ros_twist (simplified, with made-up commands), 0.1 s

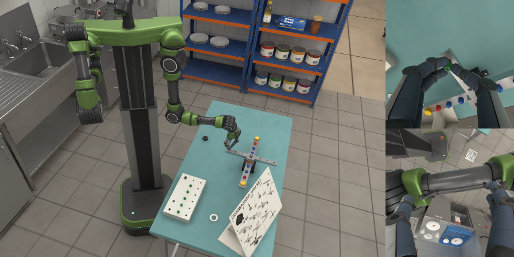R 253 -202 1659, 0 0 -100, 100 0 0, 126, tips 0 -75 146, 12 74 147, -12 74 147. L 221 572 999, 2 -12 -99, -35 93 -12, 3, tips 0 10 144, 12 -10 146, -12 -10 146. Base. Camera 1565 55 2451, -72 14 -68, 16 99 3

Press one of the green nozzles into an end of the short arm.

right_twist: {linear: {x: 0.000, y: 0.000, z: 0.000}, angular: {x: 0.00, y: 0.00, z: 0.00}}
right_gripper: {position: 0.126}
right_thumb: {thumb_x: 0.000, thumb_y: 0.000, thumb_z: 0.000}
right_index: {index_x: 0.000, index_y: 0.000, index_z: 0.000}
right_middle: {middle_x: 0.000, middle_y: 0.000, middle_z: 0.000}
left_twist: {linear: {x: -0.009, y: 0.002, z: -0.024}, angular: {x: 0.00, y: 0.00, z: 0.00}}
left_gripper: {position: 0.000}
left_thumb: {thumb_x: 0.000, thumb_y: 0.000, thumb_z: 0.000}
left_index: {index_x: 0.000, index_y: 0.000, index_z: 0.000}
left_middle: {middle_x: 0.000, middle_y: 0.000, middle_z: 0.000}
cmd_vel: {linear: {x: 0.000, y: 0.000}, angular: {z: 0.00}}
